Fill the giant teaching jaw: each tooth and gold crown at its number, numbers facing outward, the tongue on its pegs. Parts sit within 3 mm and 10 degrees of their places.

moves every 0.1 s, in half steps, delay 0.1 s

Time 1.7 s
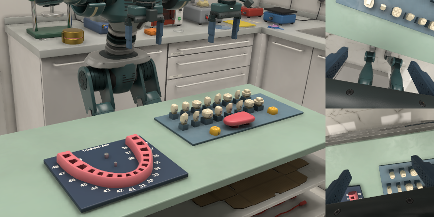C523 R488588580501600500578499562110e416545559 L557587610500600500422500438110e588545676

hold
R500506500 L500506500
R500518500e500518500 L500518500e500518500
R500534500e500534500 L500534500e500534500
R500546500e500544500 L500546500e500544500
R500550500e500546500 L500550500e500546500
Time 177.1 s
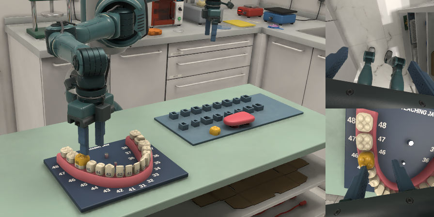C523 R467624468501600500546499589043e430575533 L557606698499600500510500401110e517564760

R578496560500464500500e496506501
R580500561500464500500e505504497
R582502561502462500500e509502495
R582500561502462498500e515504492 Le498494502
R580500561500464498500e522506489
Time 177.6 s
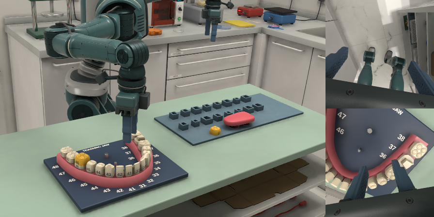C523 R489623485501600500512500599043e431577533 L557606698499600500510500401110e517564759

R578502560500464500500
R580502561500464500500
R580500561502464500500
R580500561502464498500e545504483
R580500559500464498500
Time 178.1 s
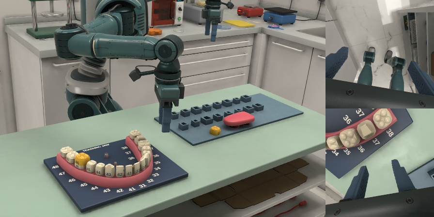C523 R511623502501600500478500597043e440576529 L557606698499600500510500401110e517563760

R580502559500462500500
R580504561500462500500
R580512561500464500500
R578516560500464500500
R580520561500464498500
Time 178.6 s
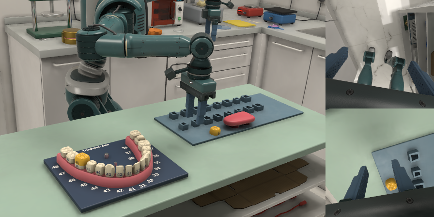C523 R533625519500600500445500584043e457575525 L557606698499600500510500401110e517563760

R576524558500464498500
R558524545500470500500
R538518528500478500500
R518510513500488498500
hold
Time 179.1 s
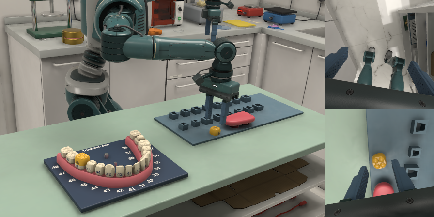C523 R547631530501600500426501568043e471574524 L557606698499600500510500401110e517563760

hold
R500498500500500500500
hold
R500504500
R502524498500502500500
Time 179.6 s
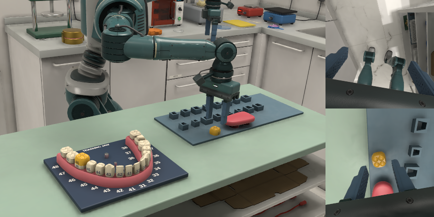C523 R547631530501600500426501567043e470574524 L557606698499600500510500401110e517563760

R502542498502504500500
R502544498
R500534500
R500518500
hold
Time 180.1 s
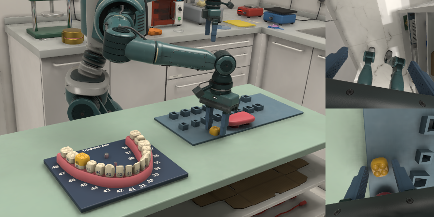C523 R547640530501600501427500569043e472575525 L557606698499600500510500401110e517563760

hold
hold
R500500500500500500460
R500500500500500500460
R500500500500500500460
R500500500500500500467
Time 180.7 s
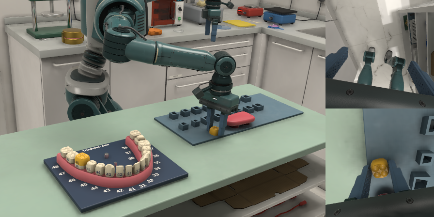C523 R547640530501600501427500569029e472575525 L557606698499600500510500401110e517563760

hold
hold
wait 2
R500476500
R498454500500498500500
R481444489500486500500
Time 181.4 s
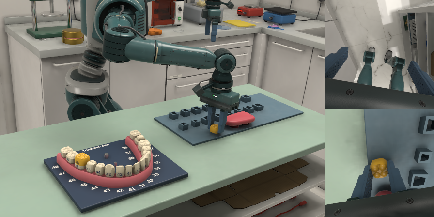C523 R547635530501600501427500568027e471574525 L557606698499600500510500401110e517563760

R463446476500472500500e462506498 Le500498500
R448452468500466500500
R441464463500464502500
R437480460500464502500
R437492460500464500500
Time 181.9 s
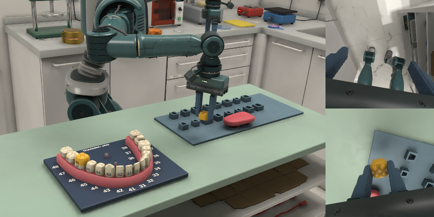C523 R533624521501600500409501542027e457575525 L557606698499600500510500401110e517563760

R437498460500464500500
R439500460500466500500e452506511
R439502460500466502500e454506511
R438502458500464500500e453504513
R438504458500464500500e453502515
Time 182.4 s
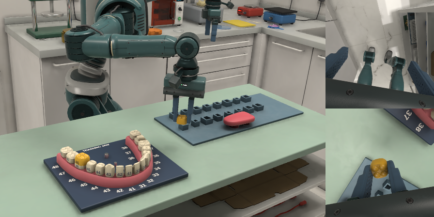C523 R516624509501600501400501510027e442576528 L557606698499600500510500401110e517563760

R437506460500464500500e457504516
R437506460500464502500e463504515
R439504460500466500500
R439504460500466500500
R441502463500466500500
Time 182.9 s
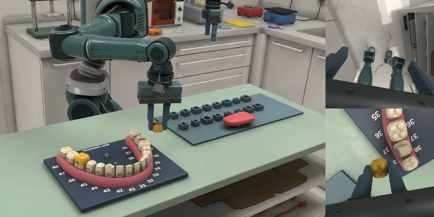C523 R499626498501600501403501476027e431577532 L557606698499600500510500401110e517563760

R454500471500470500500
R471500479500476500500e489506506
R485500490
R494502497500496502500
hold
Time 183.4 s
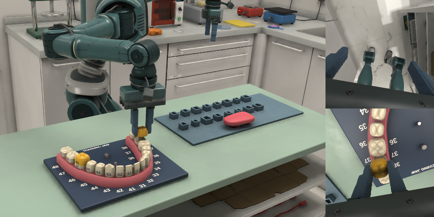C523 R492626493501600501409501460027e428577534 L557606697499600500510500401110e517563760

R502500500500500500500
R502502500
R499512504
R497522508
R497522506
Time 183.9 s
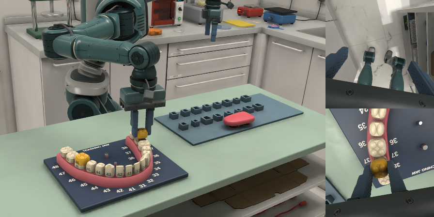C523 R491629494501600501409501460027e427578535 L557606698499600500510500401110e517563760

R500516502
R500508502
hold
R500504500
hold
R500504500500500500510
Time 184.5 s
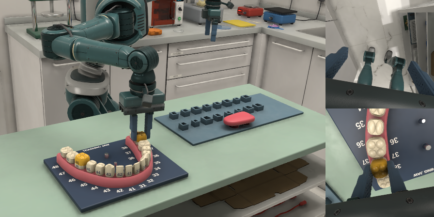C523 R491630494501600500409501460027e427578535 L557606698499600500510500401110e517563760

hold
hold
hold
hold
hold
R500478500500500500535
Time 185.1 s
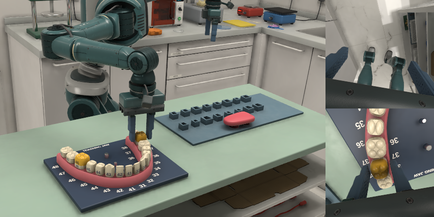C523 R491631494501600500409501460037e427578535 L557606698499600500510500401110e517563760

R504460503500502500500
R524466516500516500500e511498494
R548480530500530500500e526502486
R564488542500536500500e533500483
R573494550500538500500e541498480
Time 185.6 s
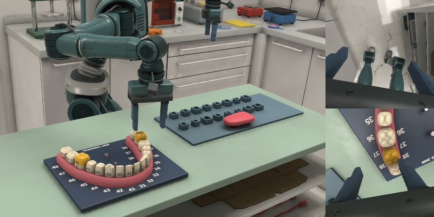C523 R500623500501600500403501478072e432577532 L557606697499600500510500401110e517563760

R575498552500538500500e548500479
R577498550500538500500
R577500550500538500500
R577500552500538500500
R577502552500538500500
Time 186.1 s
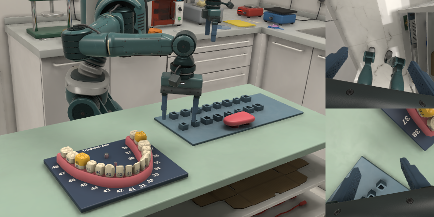C523 R521623515501600500401501514072e447575527 L557606698499600500510500401110e517563760

R579500551500538498500e569500486
R577500550500538498500e570504491
R577500552500538500500
R577504552500538500500
R577508552500538498500
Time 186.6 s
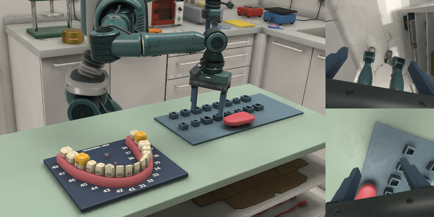C523 R543623530501600500412500548072e467575524 L557606698499600500510500401110e517563760

R575512550500538498500
R577516550500538500500
R577520550498538500500
R573524550498536500500
R557522539500532498500
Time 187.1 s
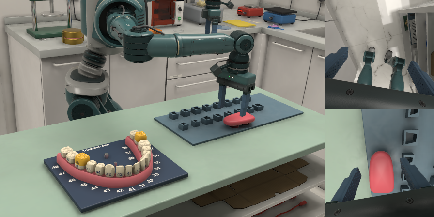C523 R564628544500600500435500576072e489575528 L557606698499600500510500401110e517563760

R537518526500524498500
R517510511500512500500
R506502503500504500500
hold
hold
hold
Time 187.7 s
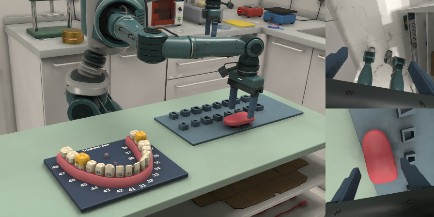C523 R569630547500600500445500583072e495576530 L557606698499600500510500401110e517563760

hold
R498516500
R498530500
R498530500
R500522500
R500514502
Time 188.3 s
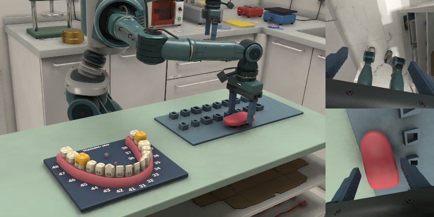C523 R568635547501600500444500583072e495577530 L557606697499600500510500401110e517563760

hold
hold
hold
R500500500500500498460
R500500500500500498460
R498500498500500500460
